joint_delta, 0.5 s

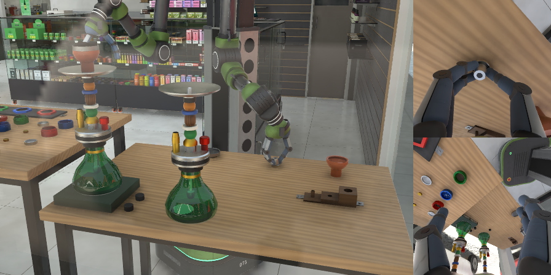R joints -12 4 135 -4 -98 -161, 466 -122 1062, 2 17 -98, -100 9 0, 126, tips 0 -72 145, 12 71 146, -12 71 147. L joints 68 -13 93 -41 -80 -87, 121 514 725, 0 0 -100, -90 44 0, 12, tips 0 14 144, 12 -15 146, -12 -15 146. Torso joints 677. Base. Camera 1227 1457 1277, -61 -73 -31, -77 64 0

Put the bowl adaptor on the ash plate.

R500500500500500500501t500500500i500500500 L453506591510430435488t500478489i500519491m500520491 B500500500
